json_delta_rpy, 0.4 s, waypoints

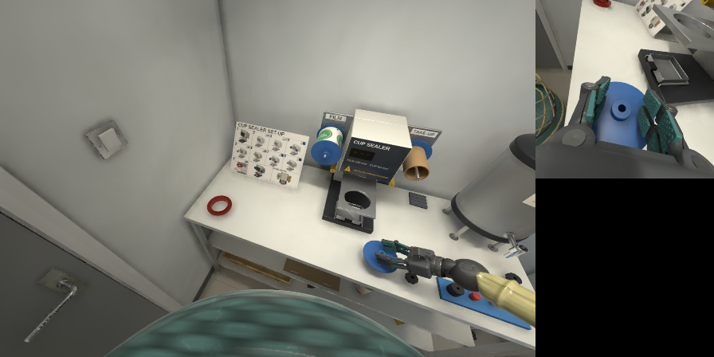R 492 -418 100, 51 65 -57, 79 -61 1, 57. Base. Camera 131 5 842, 70 5 -72, 7 -100 0

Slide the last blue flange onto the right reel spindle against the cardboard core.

{"arm": {"rotation": {"roll": -0.1, "pitch": 0.0, "yaw": 0.0}, "grip": 0.16}, "base": {"forward": 0.1, "left": 0.0, "turn_left": 0.0}}
